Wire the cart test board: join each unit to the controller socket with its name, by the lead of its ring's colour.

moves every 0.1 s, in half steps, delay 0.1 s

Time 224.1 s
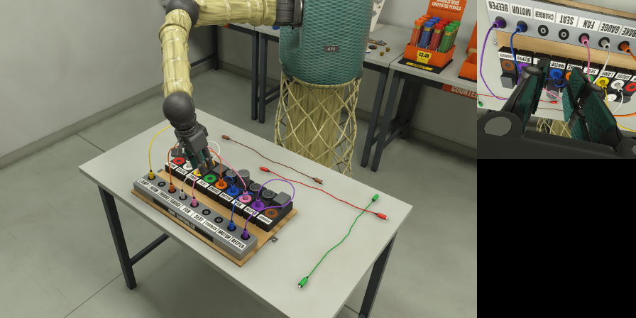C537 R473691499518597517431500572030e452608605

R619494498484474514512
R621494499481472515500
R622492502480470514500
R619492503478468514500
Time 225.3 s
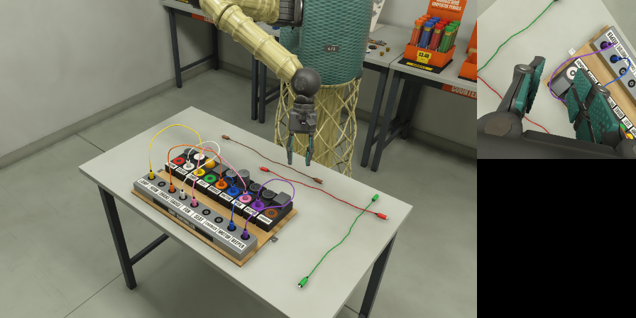C537 R549687501496594467400499509042e471587597

R609496509468462497500
R609496509469462496500e520508483
R609498509470462494500e514522480
R607504508470462489500
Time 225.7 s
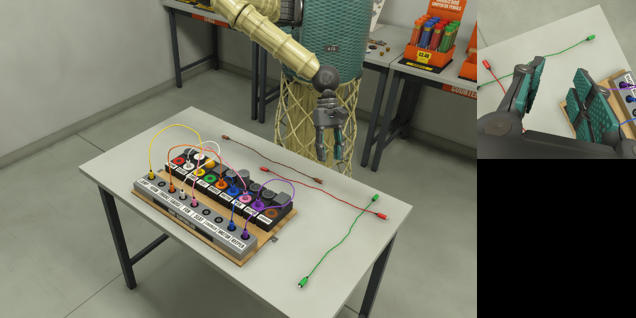C537 R573686503509584447402499481042e477586593

R607514508470462488500
R603528508471462486500
R598544508472464484500
R584560506475466483500
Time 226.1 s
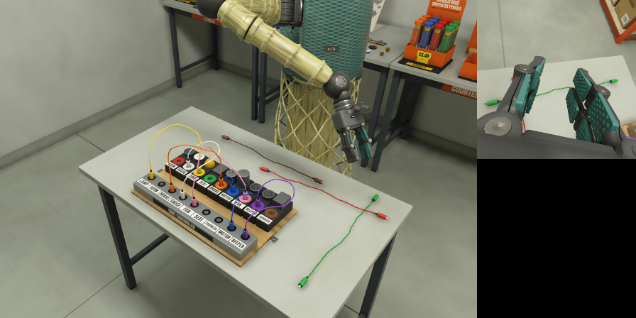C537 R596689506532570436411499454042e480596587

R572572504477468484500e489638477
R553580501479470483500e484642488
R539584502482474482500
R528586503484476483500
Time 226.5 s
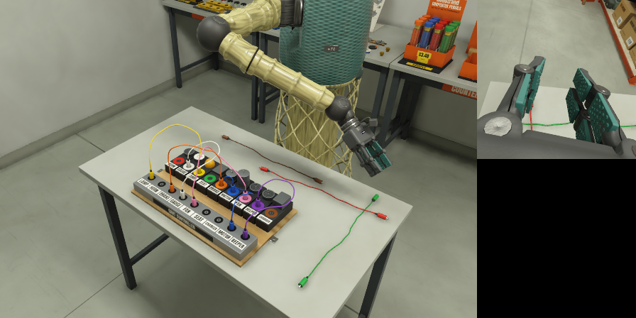C537 R613704507555554437425500434042e479623581

R518592500485478486500e482648518
R511594496487480485500e489634522
R507592499489482486500e491626527
R503588499490484488500e494630535
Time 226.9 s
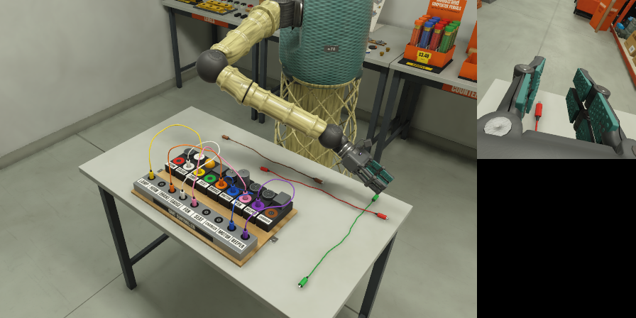C537 R619722508571541443437500422042e476652584

R498584499492486489500e494632544
R494580499495490491500
R492572498496494494500
R493544496
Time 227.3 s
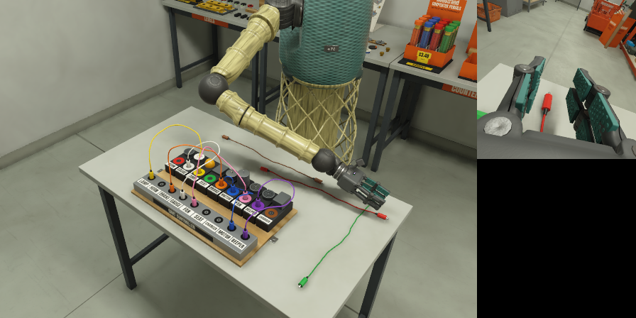C537 R620740508580533450447500415042e476678591

R496516498
hold
hold
hold
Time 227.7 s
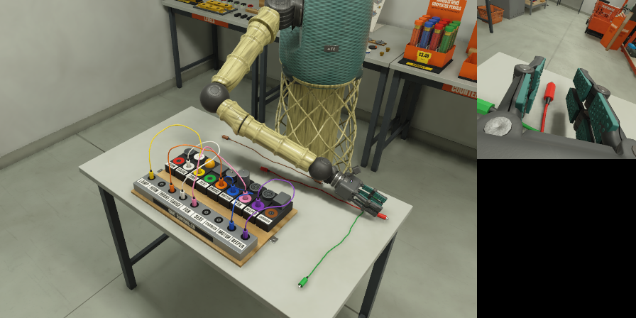C537 R619745508581531450448500415042e476687595

hold
R498500499
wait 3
R502502501
R503504504500504500500
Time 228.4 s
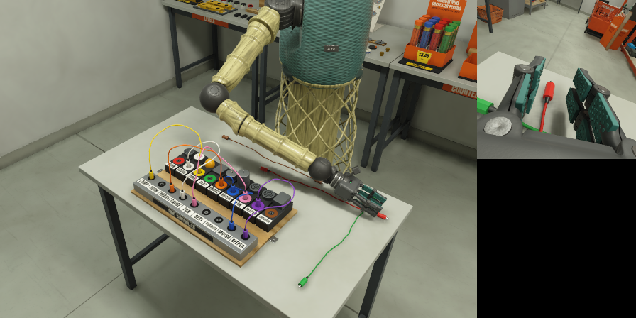C537 R619746508581531450447500415042e476687596

R504506504500506500485
R505508503
R506510501500502500500
R503512499
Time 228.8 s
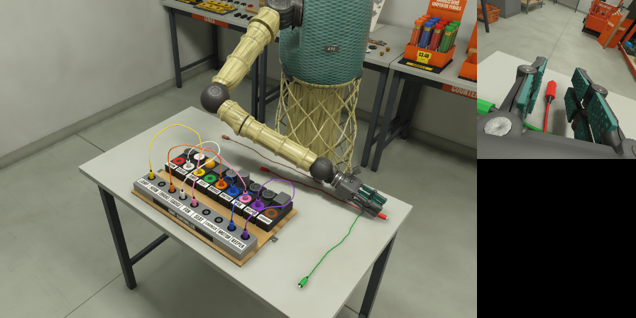C537 R619747508580531448445500416028e477688596

R503512499
R504510497
R504508496
R506508496
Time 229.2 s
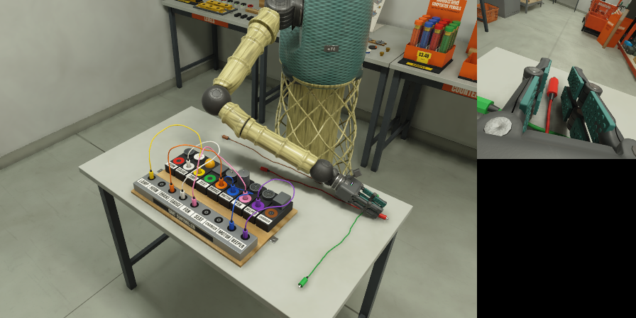C537 R620749508579531447445500417027e478690596

R506508496
R506508496
R506508496
R500500500
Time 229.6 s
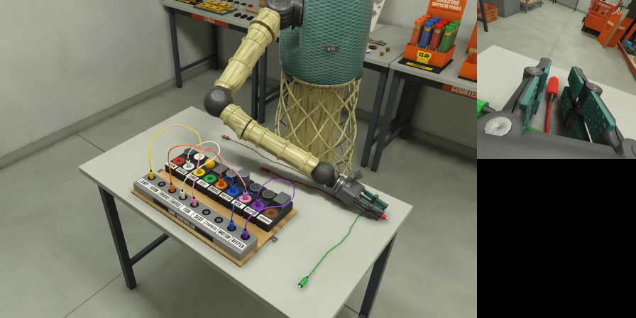C537 R621751507579531447445500417027e480692596

hold
hold
R499500502
hold
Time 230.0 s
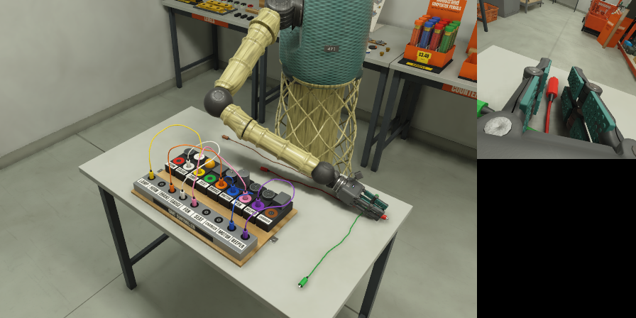C537 R621751507579531447445500417027e479692596

hold
hold
R500498500500500500473
hold
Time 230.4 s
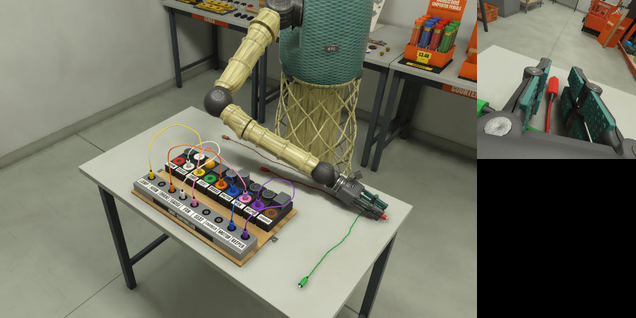C537 R621751507579531447445500417026e479692596

hold
hold
R502494501
R502456501
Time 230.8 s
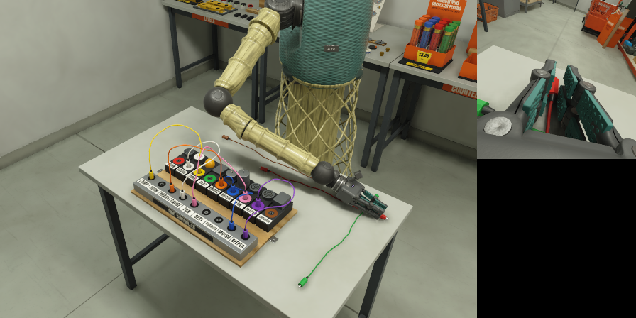C537 R621751507579531447445500417014e479692596

R500424500
R500440500
R502478501
hold
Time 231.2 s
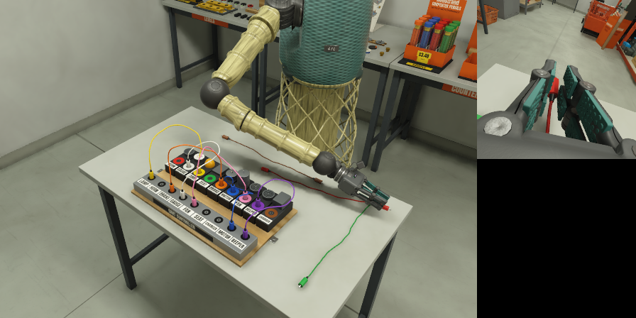C537 R621740507579531447445500417014e477681592

hold
hold
R501460503503502504500e496446480
R499420506505506507500e490394466
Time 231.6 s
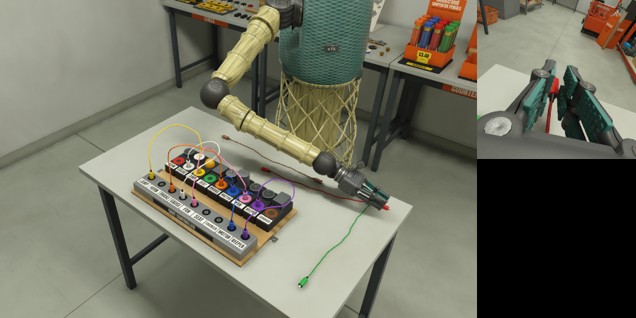C537 R621739507579531447445500417014e477681592

R490404515509510513500e484362465
R481406524511512514500e483364476
R465408534513512515500e475372492
R448414546515514519500e458386513
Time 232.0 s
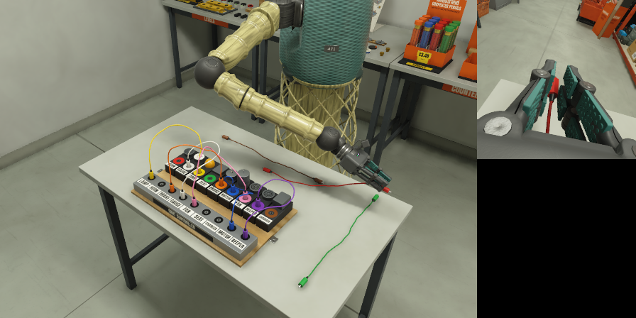C537 R618719511572540443438500422014e473656586

R434426561517516520500
R422440573519520520500
R413458577523522520500e456388539
R410474578525522521500e459400542
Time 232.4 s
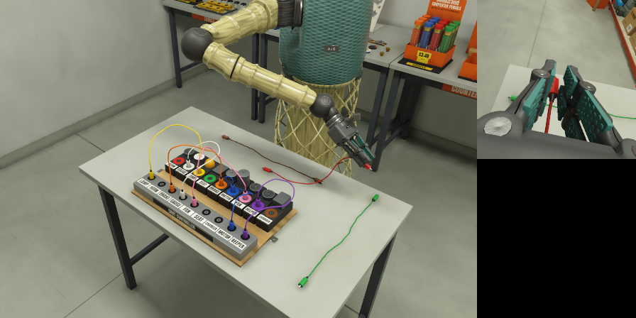C537 R602704525557557441428500431014e464632591

R407484579527524522500
R406488578528526520500
R406494578529528519500
R407494577529528519500
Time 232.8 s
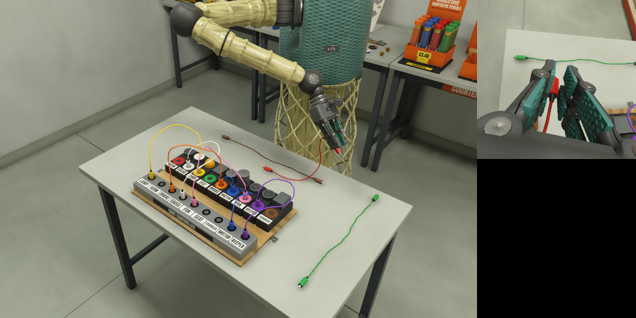C537 R582700542537575445416501445014e455614601

R407496577530528517500
R405496576530530515500e461466557
R403496575531532513500e451492563
R402496572532532511500e449500568
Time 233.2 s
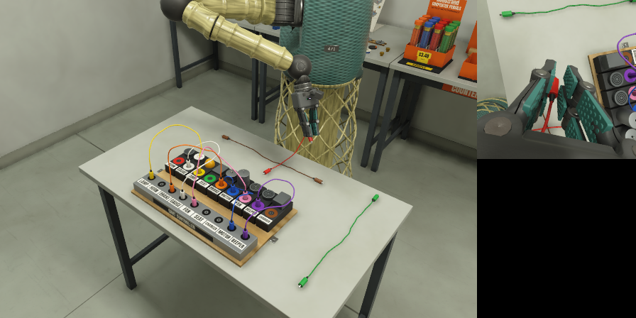C537 R561699558517588456407501464014e446604613

R400498571531532509500e449498575
R400498571530532508500e449502582
R402498572529532505500e450510587
R400500571530534503500e446520596
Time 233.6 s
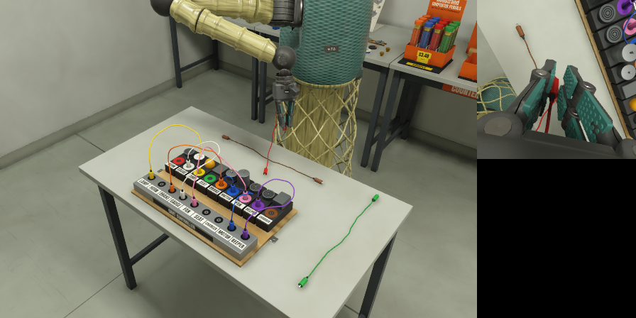C537 R540699574504596474401501487014e434605630

R398502570528534503500e446532605
R397502569524534501500
R397502569524534501500
R398500570522532500500
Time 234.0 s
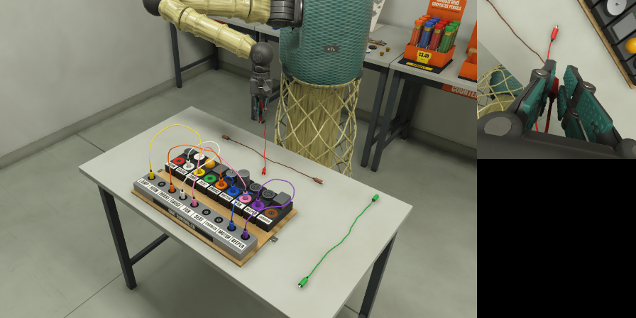C537 R517699589500600492401501512014e422612654

R398502572521532497500
R400502571520532496500
R401502569517532497500
R405502567514530498500
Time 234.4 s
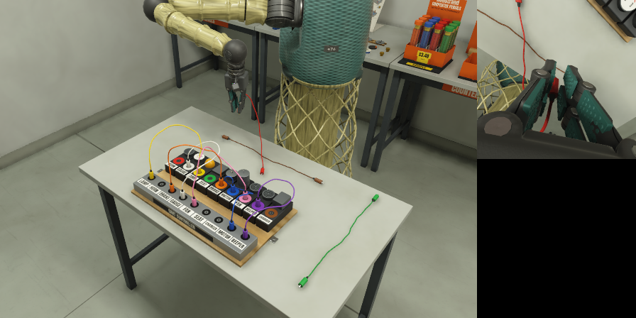C537 R496700604504600507406501535014e414628685

R406502568514528498500e511596632
R404502569513528495500e523588625
R402504572513530495500e532588625
R398504575511532496500e542584619
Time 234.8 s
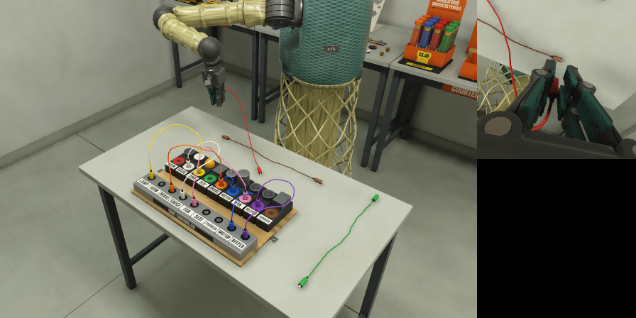C537 R475700619510598514416501554014e416649715

R397502574510530498500
R396502576510530498500
R393502572508530497500
R388502561506528496500
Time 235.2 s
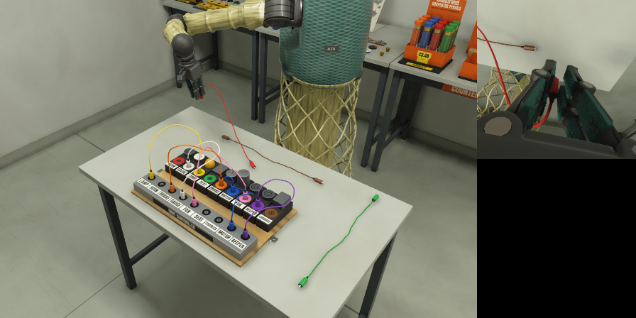C537 R453700635518597517430500572014e425666739

R382502540505528498500
R387502493507528499500
R403502443505528498500
R432500402504528500500
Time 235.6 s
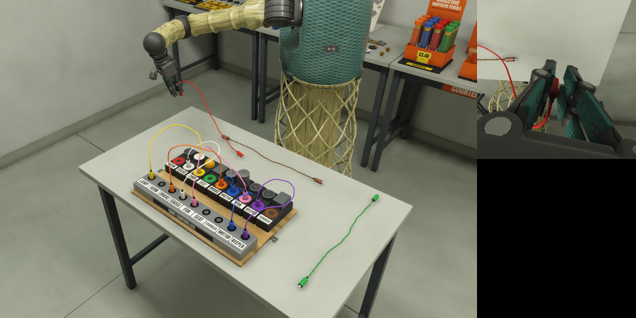C537 R429701638525595517446499584014e430670747

R461500380502528501500
R483498371501528503500
R496498369499526502500
R503498368499524502500
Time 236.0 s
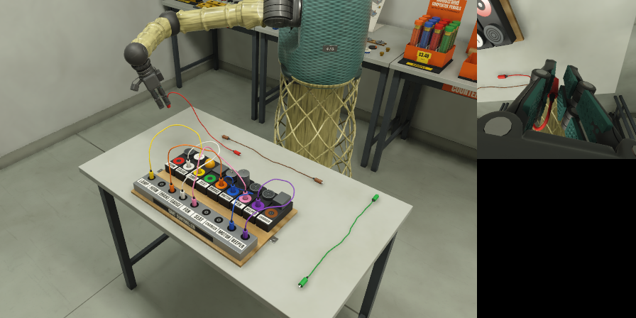C537 R421702613530594514464497593014e419658726

R506504367498524504500
R509516368498524504500
R510532376496522503500
R511564401496520503500
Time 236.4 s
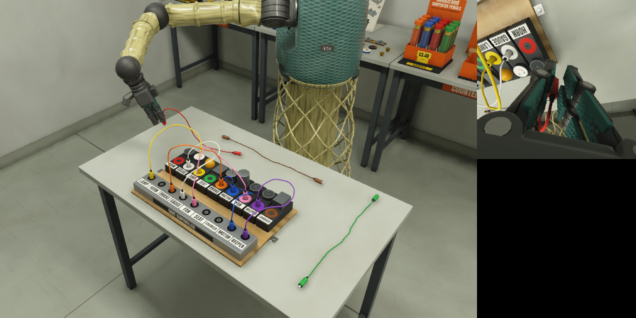C537 R420705585532594510480496598014e414640702

R513592433498518504500
R522604469498514504500
R534602490496508503500
R550572502497504501500
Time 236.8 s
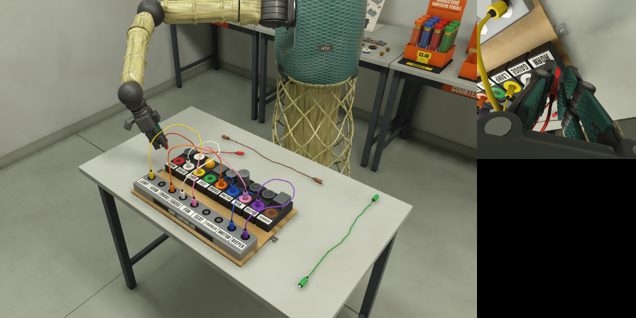C537 R423725573532595507490496599014e414630683

R555538505
R538516503
R516506503
hold
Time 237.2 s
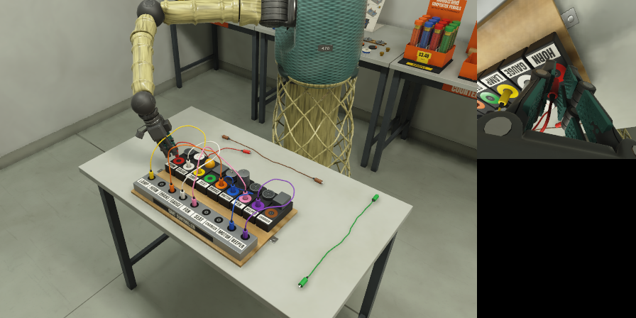C537 R432732573531595505491497600014e414630681

hold
hold
hold
R499504502
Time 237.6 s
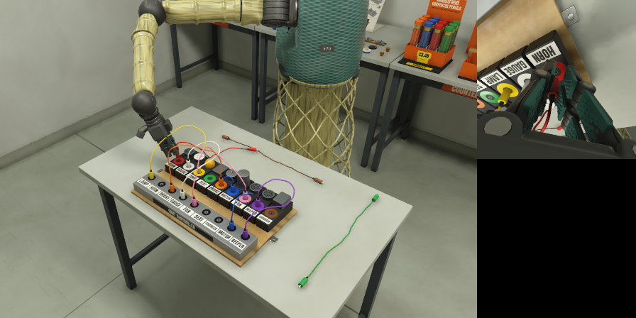C537 R432732573531595506491497600014e414630681

R499506502
hold
hold
hold
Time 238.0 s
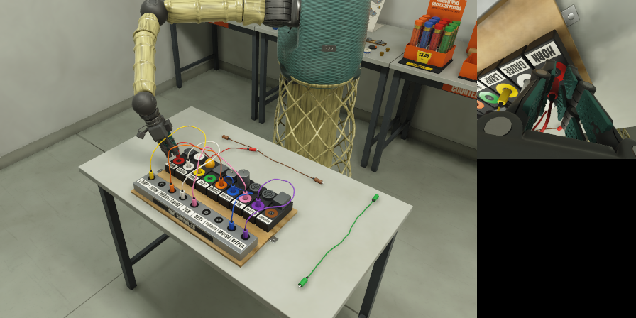C537 R432733573531595506491497600014e414630681

R498508504
R498514504499502502500
R499514502
R499512502500500500500
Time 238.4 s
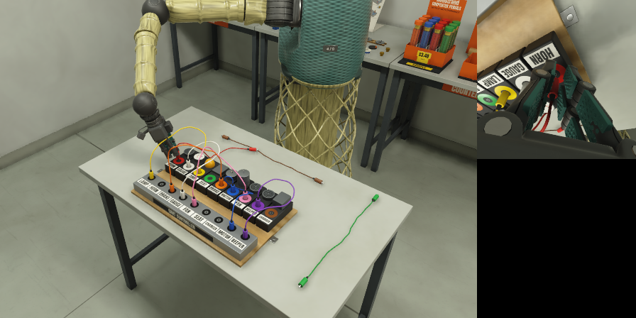C537 R432734574531595505492497600014e414630681

R499510502
R500510500
R500514500
R500518500
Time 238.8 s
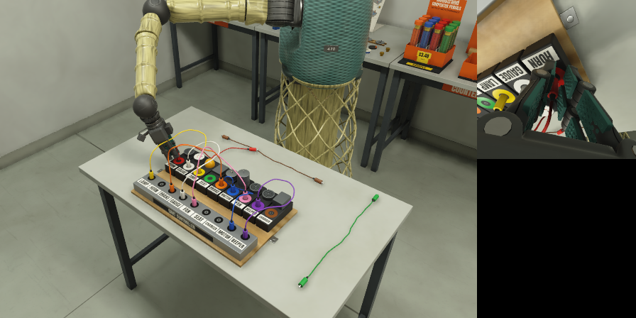C537 R432736574531595505492497600014e414630679

R500520500
R499524502501500503500
R499526502
R499522502
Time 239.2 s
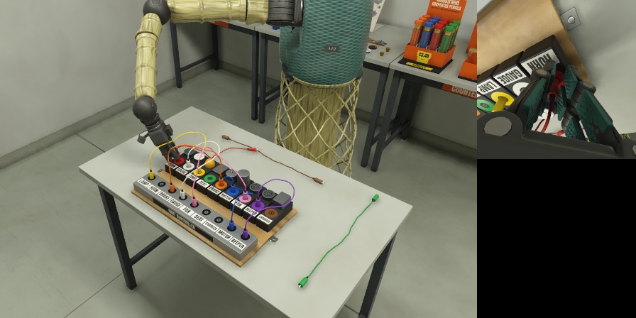C537 R432738574532595505492497600014e414630678

R499524502
hold
R498514504
R498504504
